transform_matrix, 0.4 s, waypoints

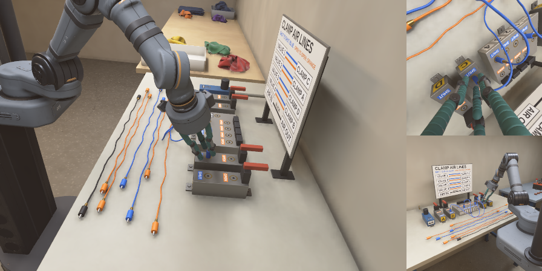R 640 -162 899, 33 30 -89, -22 95 24, 28. Base. Camera 603 -795 1362, 3 84 -54, 100 2 10
matrix: -0.918 -0.220 0.330 0.640 -0.117 0.946 0.304 -0.162 -0.379 0.240 -0.894 0.899; gripper: 0.028
base: 0.000 0.000 0.000

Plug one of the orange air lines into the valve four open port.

matrix: -0.819 -0.517 0.248 0.608 -0.513 0.854 0.086 -0.197 -0.256 -0.056 -0.965 0.989
